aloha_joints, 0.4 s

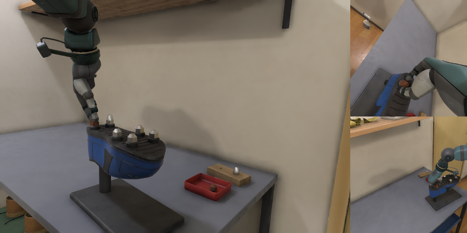R joints -57 11 90 57 -35, 343 428 213, 21 -32 -93, 6 95 -31, 12, tips 15 27 124, 15 66 125, 6 43 69. Torso joints 468. Base. Camera 209 -186 328, 51 84 -17, 86 -51 4
[-1.000, 0.199, 1.568, 0.988, -0.614, 0.13, 0.015, 0.027, 0.124, 0.015, 0.066, 0.125, 0.006, 0.043, 0.069, 0.468, 0.000, 0.000, 0.000]

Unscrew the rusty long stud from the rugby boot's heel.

[-0.993, 0.494, 1.133, 1.502, -0.560, 0.14, 0.015, 0.027, 0.124, 0.015, 0.066, 0.125, 0.006, 0.043, 0.073, 0.468, 0.000, 0.000, 0.000]
